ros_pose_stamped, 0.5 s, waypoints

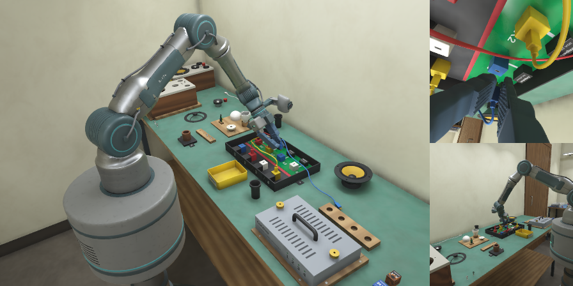R 614 -204 72, 0 -61 -79, 99 -11 8, 9. Base. Camera -368 -791 784, 62 60 -51, 65 -75 -10
pose: {position: {x: 0.6141, y: -0.2038, z: 0.0719}, orientation: {x: 0.712, y: 0.623, z: -0.213, w: 0.243}}
gripper: {position: 0.0089}
base: {forward: 0.0000, left: 0.0000, turn_left: 0.000}

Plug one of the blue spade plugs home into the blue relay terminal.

pose: {position: {x: 0.6133, y: -0.2049, z: 0.0522}, orientation: {x: 0.712, y: 0.624, z: -0.215, w: 0.238}}
gripper: {position: 0.0000}
base: {forward: 0.0001, left: 0.0000, turn_left: 0.000}
